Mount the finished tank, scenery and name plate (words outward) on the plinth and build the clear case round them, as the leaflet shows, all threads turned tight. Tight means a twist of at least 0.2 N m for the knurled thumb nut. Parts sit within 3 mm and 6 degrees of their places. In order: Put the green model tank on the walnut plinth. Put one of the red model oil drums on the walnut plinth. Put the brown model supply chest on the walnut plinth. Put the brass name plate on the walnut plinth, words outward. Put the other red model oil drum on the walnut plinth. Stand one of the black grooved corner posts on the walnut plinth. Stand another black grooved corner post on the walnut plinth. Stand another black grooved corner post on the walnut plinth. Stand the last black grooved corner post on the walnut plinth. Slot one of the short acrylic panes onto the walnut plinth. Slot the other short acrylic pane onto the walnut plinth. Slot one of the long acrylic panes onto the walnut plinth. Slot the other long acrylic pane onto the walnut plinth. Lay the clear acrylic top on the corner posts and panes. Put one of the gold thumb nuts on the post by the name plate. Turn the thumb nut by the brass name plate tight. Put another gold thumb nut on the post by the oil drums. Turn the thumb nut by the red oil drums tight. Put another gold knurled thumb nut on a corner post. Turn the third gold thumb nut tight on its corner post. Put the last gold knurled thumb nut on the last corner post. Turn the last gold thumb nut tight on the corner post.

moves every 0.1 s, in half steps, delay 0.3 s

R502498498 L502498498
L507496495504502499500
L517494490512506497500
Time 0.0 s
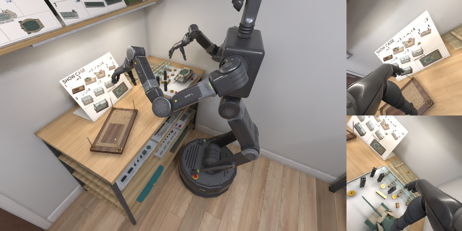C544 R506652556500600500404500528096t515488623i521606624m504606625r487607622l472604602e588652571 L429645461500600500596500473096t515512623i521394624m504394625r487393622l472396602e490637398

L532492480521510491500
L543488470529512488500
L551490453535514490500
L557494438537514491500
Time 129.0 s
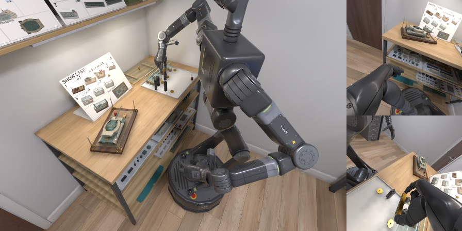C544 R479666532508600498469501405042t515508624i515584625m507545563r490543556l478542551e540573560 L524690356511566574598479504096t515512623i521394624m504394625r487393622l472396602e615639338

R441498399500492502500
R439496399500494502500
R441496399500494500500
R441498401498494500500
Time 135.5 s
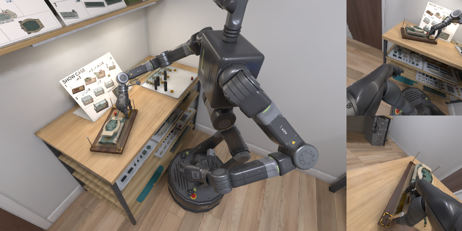C544 R429693445514599498490500400042t515508624i515584625m507545563r490543556l478542551e484635514 L524690356511566575598479504096t515512623i521394624m504394625r487393622l472396602e615639338

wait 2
Rt502518499i502482499
R500502502t500502500i500498500
Rt500499500i500501500
Rt500499500i500501500
Rt500498500i500501500
Rt500498500i500502500
Rt500498500
Rt500499500
hold
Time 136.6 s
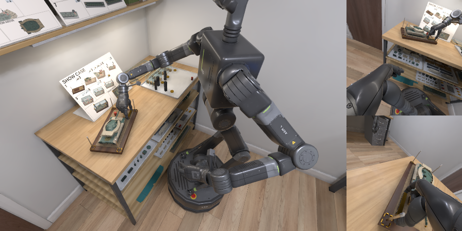C544 R429694445513599498490499400048t515503624i515588625m507545563r490543556l478542551e484635514 L524690356511566575598479504096t515512623i521394624m504394625r487393622l472396602e615639338

hold
R498466500t500505500i500495500m499499512r500498510l501497509
R500432500t500510500i500489500
R498408500t500511500i500488500
R500410500t500511500i500488500
R500410500t500510500i500488500
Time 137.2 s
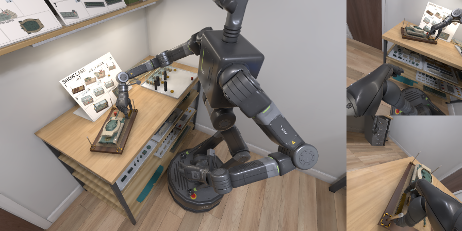C544 R429690445513599498490499400044t515506624i515586625m506543569r490541561l479539555e484635514 L524690356511566575598479504096t515512623i521394624m504394625r487393622l472396602e615639338

R500418500t500509500i500495500
R498446500t500509500i500495500
R498478500t501502499i501495499
Rt501510498i502484497m500500498r500500498l500501498
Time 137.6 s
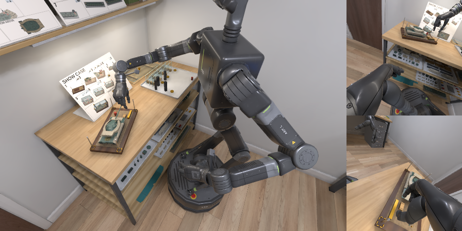C544 R429672445513599498490499400023t515519625i515571625m506544574r490541566l479539560e482628519 L524690356511566575598479504096t515512623i521394624m504394625r487393622l472396602e615639338

Rt500503500i500498500m501500500r500500501l500501500
Rt500508499i500495499m500500499r501500500l500500499
Rt500497501i499507501m500500501r500500501l501500501
Rt500498501i499504501 B500501499
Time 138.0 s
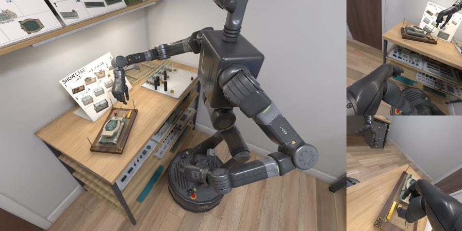C544 R429667445513599498490499400009t515528623i516560624m506544573r490541565l478539559e481625519 L524690356511566575598479504096t515512623i521394624m504394625r487393622l472396602e615639338

B502505492
B506512480
B510521465
B514530452
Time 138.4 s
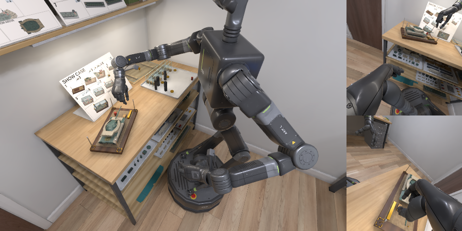C544 R429667445514599498490499401012t515527624i515565625m506544574r490541566l479539559e481625519 L523690356512566574598479503096t515512623i521394624m504394625r487393622l472396602e615639338

B517536441
B519540433
B521542429
B522543428
